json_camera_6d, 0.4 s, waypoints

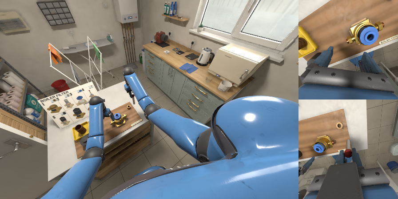R -139 -35 840, 0 65 76, 84 -41 35, 25. L -340 159 807, 0 65 76, 100 3 -2, 90. Base. Camera 874, 0 -65 -76
{"right": {"position": [-0.139, -0.035, 0.840], "rotation": [-0.537, -0.643, 0.546, 0.844, -0.408, 0.348], "gripper": 0.025}, "left": {"position": [-0.340, 0.159, 0.807], "rotation": [0.034, -0.763, 0.645, 0.999, 0.027, -0.020], "gripper": 0.090}, "base": [0.000, 0.000, 0.000]}

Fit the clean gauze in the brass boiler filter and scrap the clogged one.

{"right": {"position": [-0.235, 0.025, 0.788], "rotation": [-0.677, -0.561, 0.476, 0.736, -0.518, 0.437], "gripper": 0.000}, "left": {"position": [-0.449, 0.242, 0.752], "rotation": [-0.190, -0.750, 0.634, 0.982, -0.143, 0.125], "gripper": 0.094}, "base": [0.000, 0.000, 0.000]}
